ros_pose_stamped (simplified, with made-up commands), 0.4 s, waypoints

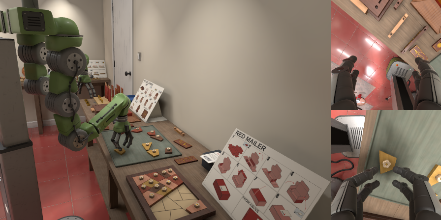R 365 -153 57, -1 -1 -100, 100 1 -1, 31, tips 18 -24 147, 18 24 146, -18 23 147, -18 -23 146. L 460 463 209, -1 0 -100, 34 -94 0, 126, tips 18 74 147, 18 -74 147, -18 -74 147, -18 74 147. Base. Camera -284 -1114 640, 68 67 -30, 71 -70 4
right_pose: {position: {x: 0.3646, y: -0.1528, z: 0.0571}, orientation: {x: 0.705, y: 0.710, z: -0.007, w: 0.002}}
right_gripper: {position: 0.0314}
right_thumb: {thumb_x: 0.0185, thumb_y: -0.0237, thumb_z: 0.1467}
right_index: {index_x: 0.0184, index_y: 0.0237, index_z: 0.1464}
right_middle: {middle_x: -0.0184, middle_y: 0.0230, middle_z: 0.1469}
right_ring: {ring_x: -0.0184, ring_y: -0.0231, ring_z: 0.1464}
left_pose: {position: {x: 0.4598, y: 0.4628, z: 0.2091}, orientation: {x: -0.985, y: -0.171, z: 0.003, w: 0.000}}
left_gripper: {position: 0.1261}
left_thumb: {thumb_x: 0.0184, thumb_y: 0.0740, thumb_z: 0.1466}
left_index: {index_x: 0.0184, index_y: -0.0741, index_z: 0.1465}
left_middle: {middle_x: -0.0184, middle_y: -0.0741, middle_z: 0.1465}
left_ring: {ring_x: -0.0184, ring_y: 0.0741, ring_z: 0.1465}
base: {forward: 0.0000, left: 0.0000, turn_left: 0.000}

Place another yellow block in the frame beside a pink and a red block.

right_pose: {position: {x: 0.3668, y: -0.1469, z: 0.0538}, orientation: {x: 0.706, y: 0.708, z: 0.001, w: -0.001}}
right_index: {index_x: 0.0184, index_y: 0.0235, index_z: 0.1467}
right_middle: {middle_x: -0.0184, middle_y: 0.0232, middle_z: 0.1469}
right_ring: {ring_x: -0.0184, ring_y: -0.0235, ring_z: 0.1467}
left_pose: {position: {x: 0.4591, y: 0.4626, z: 0.2095}, orientation: {x: -0.985, y: -0.171, z: 0.002, w: 0.000}}
base: {forward: 0.0000, left: -0.0001, turn_left: 0.000}
